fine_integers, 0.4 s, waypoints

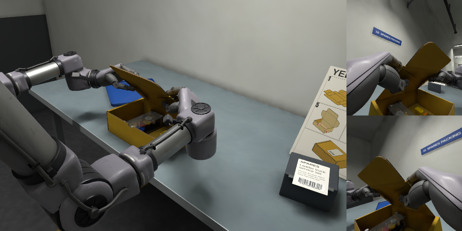R 575 -23 961, 9 93 -36, 73 18 66, 4, tips 15 39 123, 21 58 125, 5 58 124, -12 58 121, -30 57 109. L 573 129 961, 13 -92 -36, -73 16 -66, 3, tips 15 -40 122, 22 -59 125, 5 -59 124, -12 -57 121, -30 -56 110. Base. Camera 30 -562 1317, 65 60 -47, 69 -72 4
57548,-2266,96072,-9947,-20972,-14964,405,1472,3936,12259,2147,5847,12458,500,5836,12410,-1171,5753,12122,-3011,5682,10919,57261,12890,96052,10382,-20917,15179,330,1500,-4042,12238,2150,-5883,12469,500,-5860,12435,-1170,-5742,12112,-2992,-5592,10950,0,0,0

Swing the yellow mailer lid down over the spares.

57322,-2041,95579,-9832,-21143,-15120,11,1819,6362,11115,2057,4161,11772,500,5134,12122,-1177,5436,12004,-3066,5742,10921,57031,13092,95543,10207,-21051,15338,538,1560,-4003,12205,2152,-6009,12481,500,-5961,12434,-1170,-5840,12111,-2992,-5744,10950,0,1,0
